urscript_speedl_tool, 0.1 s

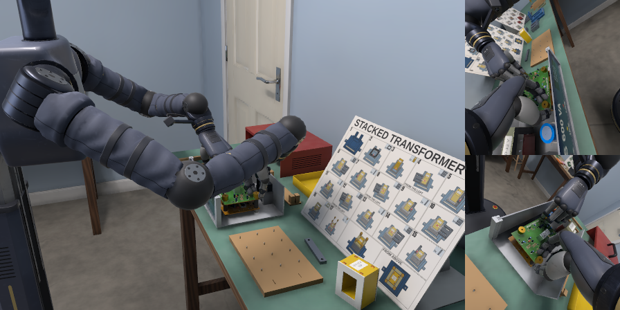R 57 506 1012, 0 100 0, -63 0 78, 20, tips 15 29 124, 23 64 125, 6 64 125, -10 40 66, -21 40 59. L -62 506 1101, 0 100 0, -61 0 80, 19, tips 16 -30 124, 23 -64 125, 6 -64 125, -10 -41 64, -22 -40 58. Base. Camera 1397, -1 37 93, 100 2 0

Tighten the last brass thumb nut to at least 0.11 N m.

speedl(in_tool([0.000, 0.000, 0.000, 0.00, 0.00, 0.00]), a=5) # right
rq_move(201) # right
set_thumb([0.000, 0.000, 0.000]) # right
set_index([0.000, 0.000, 0.000]) # right
set_middle([0.000, 0.000, 0.000]) # right
set_ring([0.000, 0.000, 0.000]) # right
set_little([0.000, 0.000, 0.000]) # right
speedl(in_tool([0.000, 0.000, 0.000, 0.00, 0.00, 0.00]), a=5) # left
rq_move(204) # left
set_thumb([0.000, 0.000, 0.000]) # left
set_index([0.000, 0.000, 0.000]) # left
set_middle([0.000, 0.000, 0.000]) # left
set_ring([0.000, 0.009, -0.006]) # left
set_little([0.000, 0.000, 0.000]) # left
set_base([0.000, 0.000, 0.00])
